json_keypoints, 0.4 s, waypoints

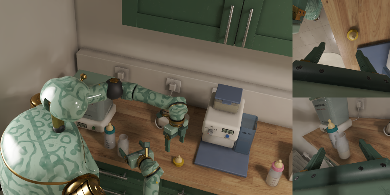R 378 153 1034, 0 97 -23, 100 0 3, 92. L 550 57 1068, -1 -9 -100, 96 28 -4, 84. Camera -145 -893 2249, 38 68 -62, 89 -46 4
{"right": {"points": [378.1, 36.3, 1061.5, 322.5, 153.0, 1032.6, 434.4, 153.4, 1036.2]}, "left": {"points": [551.3, 67.9, 1187.8, 599.7, 71.4, 1066.5, 500.3, 42.4, 1070.2]}}

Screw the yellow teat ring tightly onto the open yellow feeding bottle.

{"right": {"points": [381.2, 43.6, 1058.5, 322.4, 158.8, 1030.5, 434.3, 161.5, 1030.3]}, "left": {"points": [562.1, 67.4, 1164.2, 610.3, 83.5, 1043.8, 511.4, 52.8, 1044.7]}}
